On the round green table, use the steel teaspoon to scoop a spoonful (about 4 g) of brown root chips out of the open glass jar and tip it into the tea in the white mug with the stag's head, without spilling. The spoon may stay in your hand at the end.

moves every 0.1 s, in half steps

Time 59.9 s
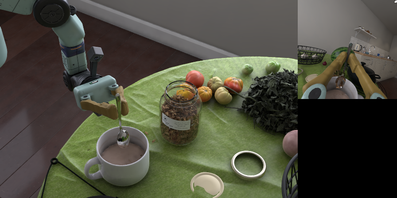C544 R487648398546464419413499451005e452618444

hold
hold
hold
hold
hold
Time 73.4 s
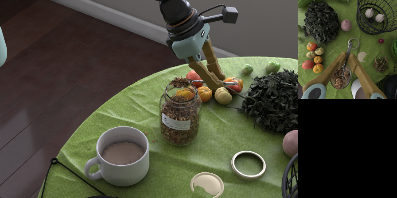C544 R535647415549585482466500406005e456588429

hold
hold
hold
hold
hold
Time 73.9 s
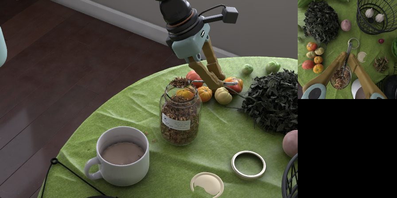C544 R535647415549585482466500406005e456588429

hold
hold
hold
hold
hold
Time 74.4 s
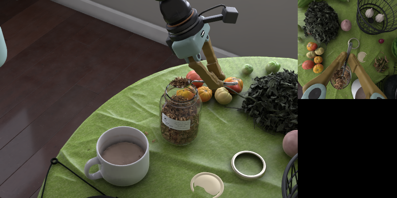C544 R535647415549585482466500406005e456588429

hold
hold
hold
hold
hold
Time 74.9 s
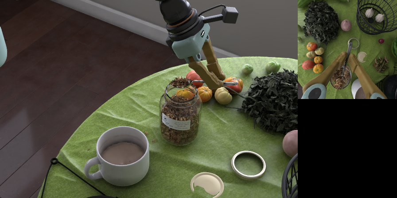C544 R535647415549585482466500406005e456588429

hold
hold
hold
hold
hold
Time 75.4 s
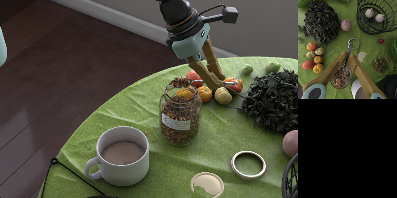C544 R535647415549585482466500406005e456588429

hold
hold
R494500494501502503500
R489500487502504505500
R483500481503506506500
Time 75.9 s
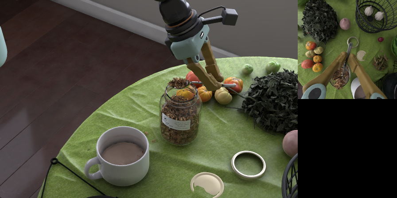C544 R534647414547586482465499406005e456588428

R478500479502508505500
R472500471501510503500
R469500469501512503500
R465502467501514503500
R465502465501514503500
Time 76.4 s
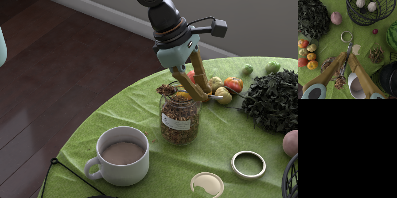C544 R526648406542588479456500410005e454580426

R465502465501514503500
R466504463501514503500
R466508463499516502500
R466512463499516502500
R466514463500514500500
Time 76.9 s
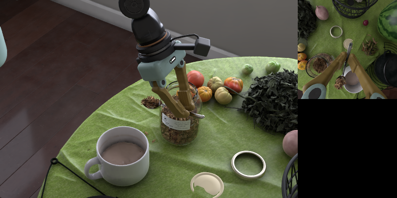C544 R518649398538589474445500416005e451575422

R466516463500514500500
R466520463498516499500
R467522461498516499500
R465524460498514499500
R465524460498514499500
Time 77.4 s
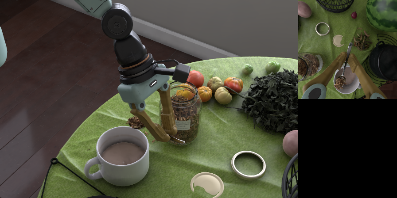C544 R508655386536588469434500425005e448573418

R469520465495514497500
R472516471491512495500
R478508481489508492500
R483502493488506489500
R488498500486504488500
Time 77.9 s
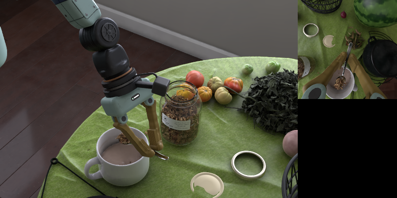C544 R502658381538582459428499431005e447572416

R491496504485502485500
R493492508483500481500
R494490511479498480500
R496490511479500480500
R496490511480500478500
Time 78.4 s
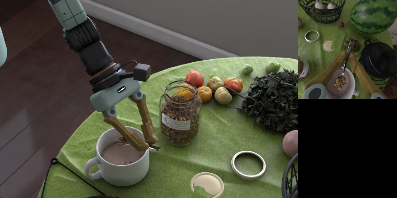C544 R500656383551567446428499431005e448571420

R492490510478500477500
R492488510478500479500
R492488510478500479500
R492490510478500479500
R490490510478502479500
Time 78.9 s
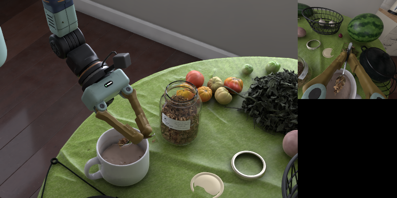C544 R498654386561546436428499431005e452576425

R489490512475504479500
R486490513474506481500
R484492516472510480500
R484492516471512477500
R483492518471512477500
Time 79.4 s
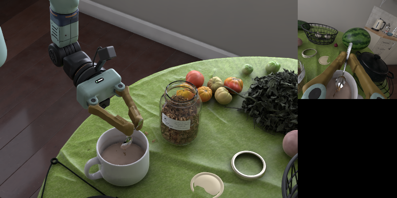C544 R494651390562515423423497437005e456590434

R483492518470510479500
R483492518470510479500
R483492518472512480500
R483492518473512478500
R483492518473510478500
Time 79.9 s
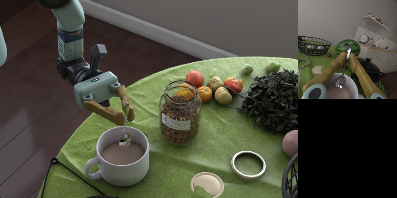C544 R490649394555486418417497445005e456606443

R482492520470510479500
R483492518472510480500
R489496512483506489500
hold
hold
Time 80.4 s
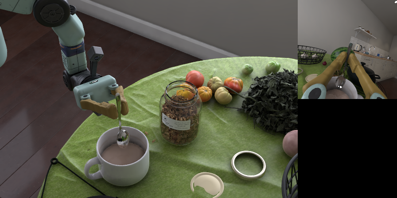C544 R487648398547465419413498451005e452618444

R501500498501500498500
hold
hold
hold
hold
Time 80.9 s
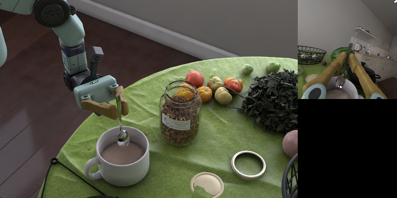C544 R487648398546464419413499451005e452618444

hold
hold
hold
hold
hold
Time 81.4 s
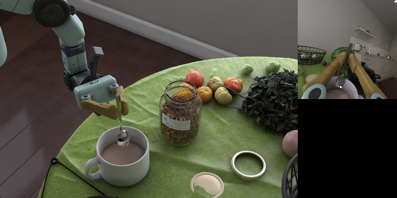C544 R487648398546465419413499451005e452618444

hold
hold
hold
hold
hold
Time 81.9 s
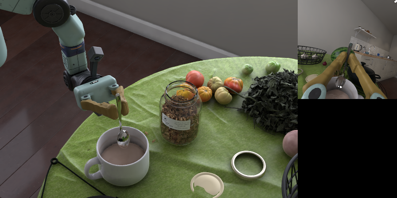C544 R487648398546465419413499451005e452618444

hold
hold
hold
hold
hold
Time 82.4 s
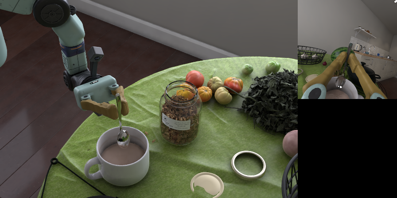C544 R487648398546465419413499451005e452618444

hold
hold
hold
hold
hold
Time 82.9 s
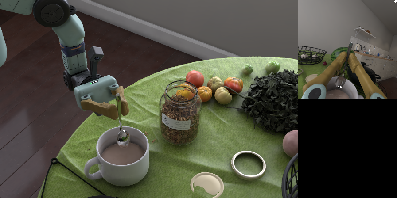C544 R487648398546465419413499451005e452618444

hold
hold
hold
hold
hold
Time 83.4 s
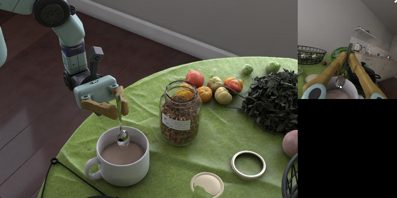C544 R487648398546465419413499451005e452618444

hold
hold
hold
hold
hold
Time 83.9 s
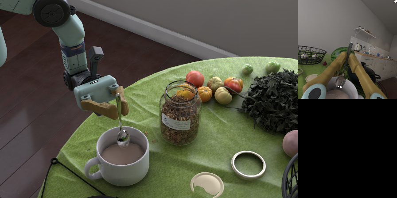C544 R487648398546465419413499451005e452618444

hold
hold
hold
hold
hold
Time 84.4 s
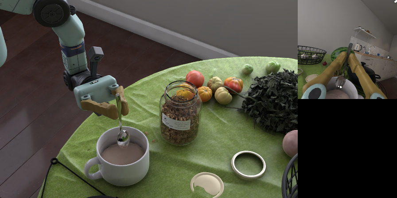C544 R487648398546465419413499451005e452618444

hold
hold
hold
hold
hold
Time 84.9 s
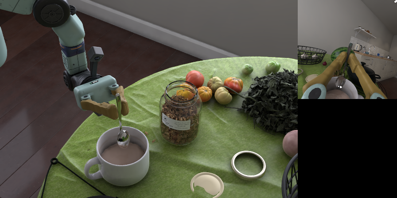C544 R487648398546465419413499451005e452618444

hold
hold
hold
hold
hold
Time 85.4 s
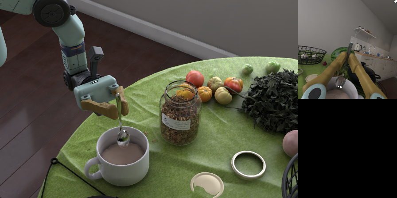C544 R487648398546465419413499451005e452618444

hold
hold
hold
hold
hold
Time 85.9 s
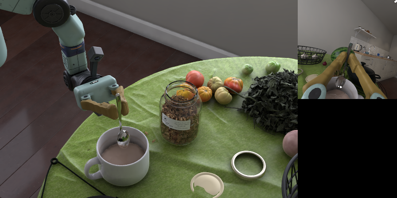C544 R487648398546465419413499451005e452618444

hold
hold
R501498498
R506486494511500506500
R509474487520500513500
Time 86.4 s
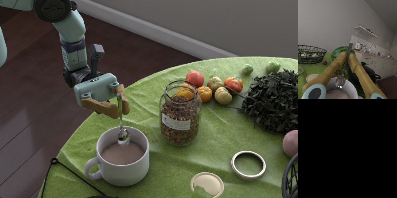C544 R488646397548470417413499450005e453615444

R510468482525500516500
R508468481526502514500
R508468481526502514500
R510468482526500514500
R510468482528500515500
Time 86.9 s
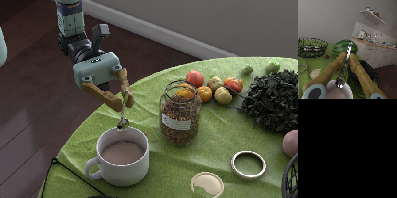C544 R490638392550498413413499450005e456591443

R509470484526500514500
R505480491516500509500
hold
hold
hold
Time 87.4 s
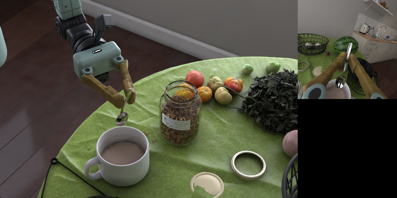C544 R491634391549509413413499450005e453579440

hold
hold
hold
hold
hold
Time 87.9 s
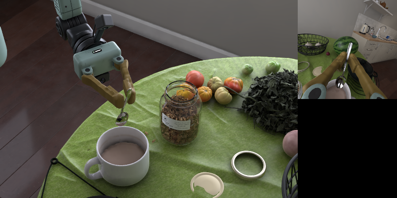C544 R491634391549509413413499450005e453579440

hold
hold
hold
hold
hold
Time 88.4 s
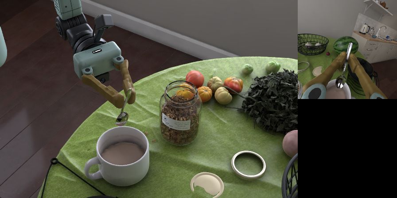C544 R491634391549509413413499450005e453579440

hold
hold
hold
hold
hold
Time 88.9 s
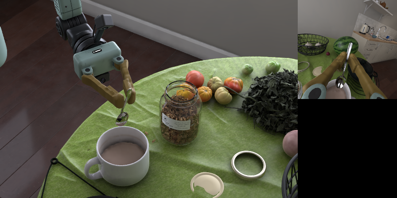C544 R491634391549509413413499450005e453579440

hold
hold
hold
hold
hold
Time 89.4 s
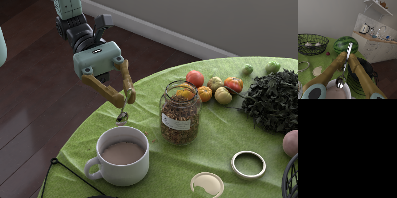C544 R491634391549509413413499450005e453579440

hold
hold
hold
hold
hold
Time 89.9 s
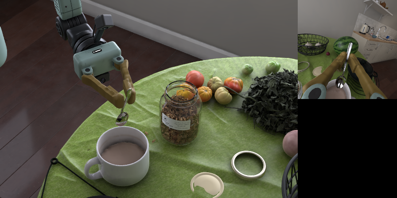C544 R491634391549509413413499450005e453579440

hold
hold
hold
hold
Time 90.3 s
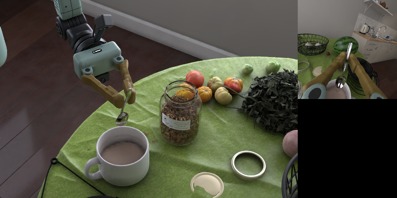C544 R491634391549509413413499450005e453579440

hold
hold
hold
hold
hold
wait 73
done
